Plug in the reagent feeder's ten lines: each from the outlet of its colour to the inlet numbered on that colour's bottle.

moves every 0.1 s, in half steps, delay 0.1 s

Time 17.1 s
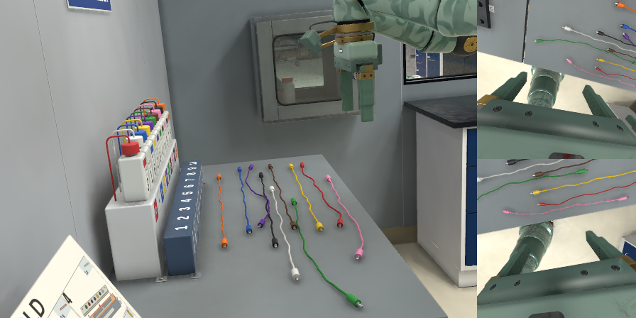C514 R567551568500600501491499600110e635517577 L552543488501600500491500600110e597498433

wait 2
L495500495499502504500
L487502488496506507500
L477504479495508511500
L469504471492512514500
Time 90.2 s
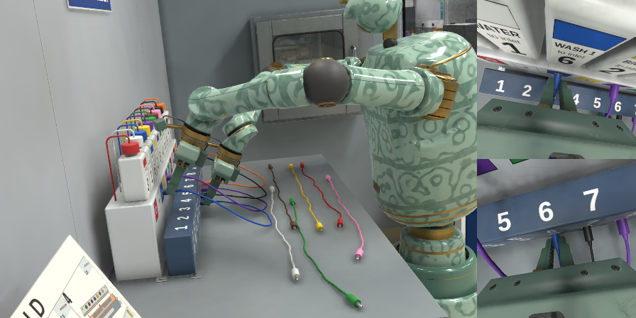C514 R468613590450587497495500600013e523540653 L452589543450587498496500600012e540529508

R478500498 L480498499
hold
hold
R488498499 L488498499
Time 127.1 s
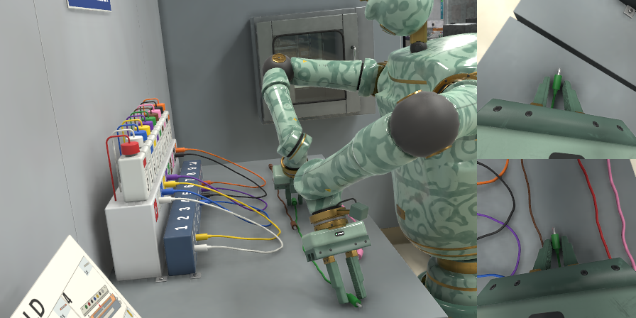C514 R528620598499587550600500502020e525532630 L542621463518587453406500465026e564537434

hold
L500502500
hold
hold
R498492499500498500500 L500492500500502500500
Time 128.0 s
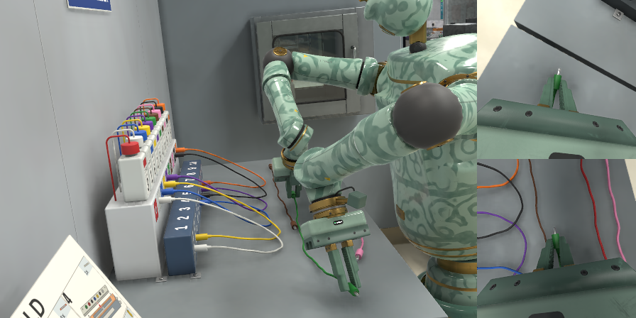C514 R528613597495587549600501509012e526528630 L541613463514587453404500471012e566534434

R488430499500470500500 L484430527498536499500
R486442498500468500500 L481442532498538499500
R486452498499468502500 L480450536500538500500
R486458498499468502500 L480456542500538500500
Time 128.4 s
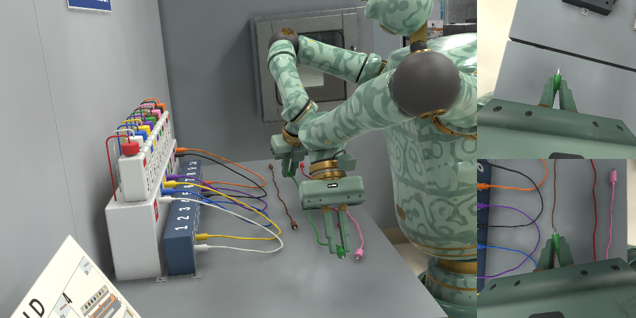C514 R525599597484587547595501531012e531515633 L538599470501587450400500498012e566523436

R484462498498468501500 L478462550500538500500
R482466497498468501500 L474468557500538500500
R482470497499470502500 L472472563500536500500
R483474495500468500500 L473474567500536500500
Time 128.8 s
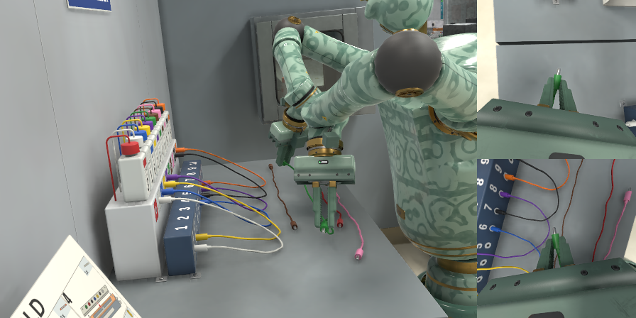C514 R521591596472587540585503553012e536508637 L532591481487587452403500526012e562516443

R483478495500468500500 L472476573500538500500
R480480497498468501500 L470480579502538501500
R476482496498468501500 L468484585502538501500
R472484495498468501500 L467488590500538500500
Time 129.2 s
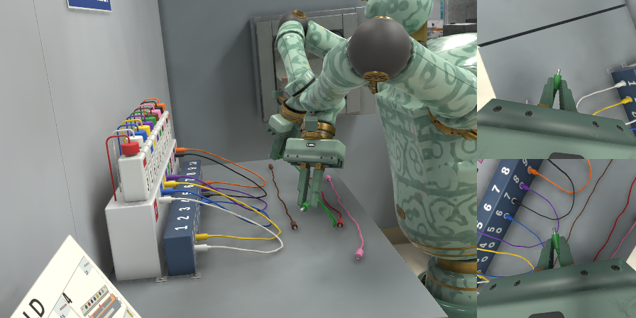C514 R517586595463587531570504571012e539504641 L526586497474587457414500552012e554511453

R469486493499468502500 L463492596500538500500
R464488494499470502500 L459498603502538501500
R460488493498470501500 L459502605502536501500
R458492495498472501500 L459508605502532501500
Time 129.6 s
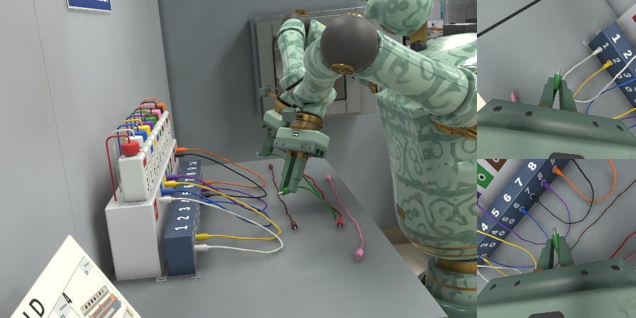C514 R510583594456587521552505586012e542503646 L518585518464587466432501574012e546509469

R456494494498474501500 L459512605502530501500
R452496493499476502500 L457516604502530501500
R450498494499476502500 L455518602502528501500
R444500493498476501500 L452522599501528502500
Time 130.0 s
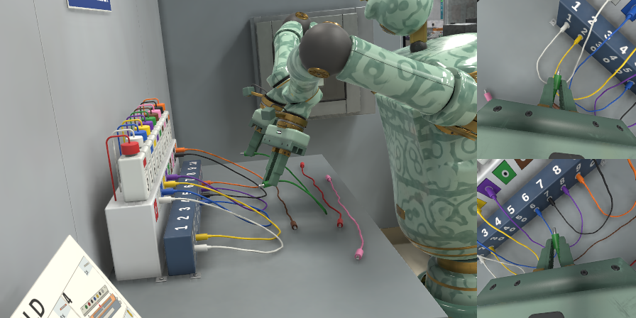C514 R499582593452587512534506594012e542505650 L509588541457587475450501587012e539511486

R436502493498476501500 L447528595501530502500
R424504491498474501500 L437538584502532501500
R412508488499472502500 L430546568502534501500
R404512488499472504500 L425556540501532502500
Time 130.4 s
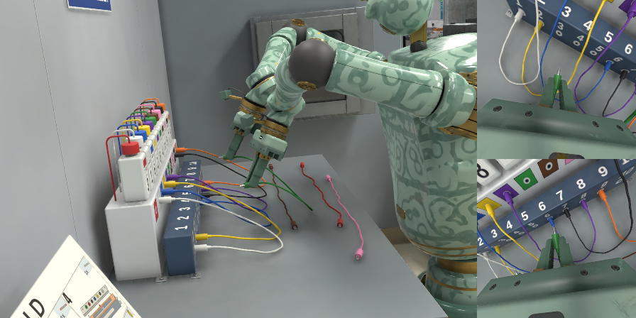C514 R484583592451587501516508598012e540510652 L497595561453587485471500596012e535519501

R399516489497474503500 L423562508501530502500e481566493
R405516491498480501500 L427560486500524500500
R417514492499486502500 L434552478500518500500
R440508492499490502500 L448538477501510502500
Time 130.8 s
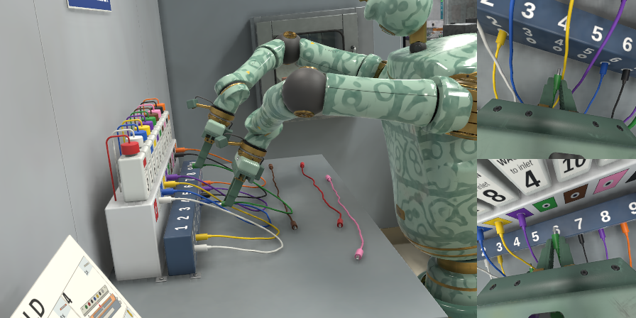C514 R463587590451587492499508600012e535518649 L482608563451587495491500600012e531531502

R462506496 L465526478501504502500
R478502498 L478514483499502502500
R490500497 L490506491
L495502495
